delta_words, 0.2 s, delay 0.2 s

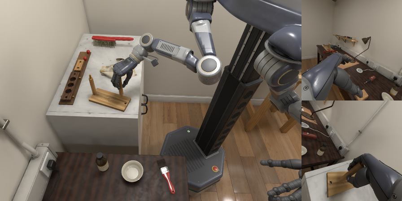R -119 657 660, -23 96 -16, -78 -28 -56, 12, tips 16 32 124, 24 59 124, 6 59 125, -10 42 56, -22 42 51. L 352 546 198, -83 54 9, 32 33 89, 96, tips 15 12 123, 21 -106 124, 4 -106 125, -13 -107 122, -28 -104 102. Base. Camera 779, 3 75 66, 100 -4 0

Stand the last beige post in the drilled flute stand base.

R right 19 down 28 near 16 ccw 4 close 12t501520493i498492497m500490496r500500501l500500500 L away 1 tipaway 0 B500500500
